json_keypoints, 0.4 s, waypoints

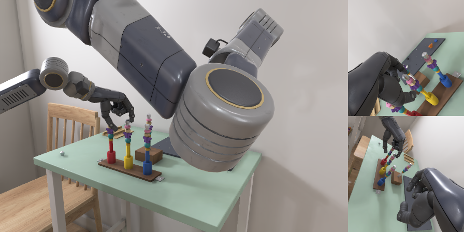R 359 -301 242, 6 16 -98, 34 92 17, 14, tips 17 27 106, 17 67 108, 6 44 74, -10 40 66, -21 39 59. L 361 -54 165, 31 -14 -94, -85 40 -34, 25, tips 15 -19 125, 15 -76 126, 7 -43 74, -10 -40 66, -21 -40 59. Base. Camera -215 -558 391, 84 47 -26, 49 -87 2
{"right": {"points": [351.6, -320.4, 360.2, 353.5, -316.7, 239.1, 365.0, -285.6, 244.9], "thumb": [17.1, 26.8, 106.4], "index": [17.2, 67.5, 108.0], "middle": [6.0, 43.5, 73.9], "ring": [-9.6, 40.3, 65.7], "little": [-21.2, 38.7, 59.5]}, "left": {"points": [324.3, -36.5, 277.7, 342.0, -44.7, 157.2, 380.7, -62.9, 172.7], "thumb": [15.3, -19.3, 124.7], "index": [14.5, -76.4, 125.8], "middle": [6.6, -43.3, 74.0], "ring": [-9.8, -39.9, 66.1], "little": [-21.0, -39.6, 59.1]}, "base": [0.0, 0.0, 0.000]}

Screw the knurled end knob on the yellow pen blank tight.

{"right": {"points": [351.4, -320.8, 360.2, 353.3, -317.3, 239.0, 364.8, -285.9, 244.9], "thumb": [17.1, 26.9, 106.3], "index": [17.2, 67.3, 107.9], "middle": [5.8, 43.7, 73.7], "ring": [-9.7, 40.3, 65.2], "little": [-21.0, 38.6, 59.5]}, "left": {"points": [306.8, -24.2, 277.6, 324.9, -32.6, 157.2, 362.6, -50.4, 172.2], "thumb": [15.3, -19.4, 124.9], "index": [14.8, -74.1, 125.6], "middle": [5.8, -43.0, 73.4], "ring": [-9.9, -39.7, 66.0], "little": [-20.7, -39.6, 59.2]}}
